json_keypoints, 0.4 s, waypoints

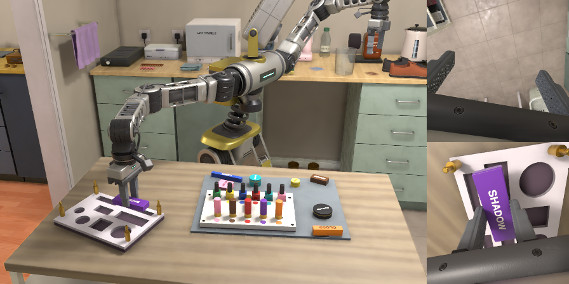R 124 -751 88, 0 0 -100, 23 -97 0, 33. L 381 398 326, 0 0 -100, 0 100 0, 110. Base. Camera 964 -1427 738, -57 71 -42, 79 61 -2
{"right": {"points": [124.6, -751.5, 207.9, 118.3, -725.6, 88.0, 130.4, -776.8, 87.9]}, "left": {"points": [380.6, 397.9, 446.0, 380.7, 462.8, 326.0, 380.8, 332.8, 326.0]}, "base": [0.0, 0.0, 0.000]}

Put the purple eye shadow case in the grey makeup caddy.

{"right": {"points": [122.4, -755.4, 169.9, 118.9, -730.9, 50.0, 125.9, -779.6, 49.9]}, "left": {"points": [380.6, 397.7, 445.9, 380.6, 462.7, 325.9, 380.8, 332.7, 325.9]}, "base": [-0.4, 0.0, 0.000]}
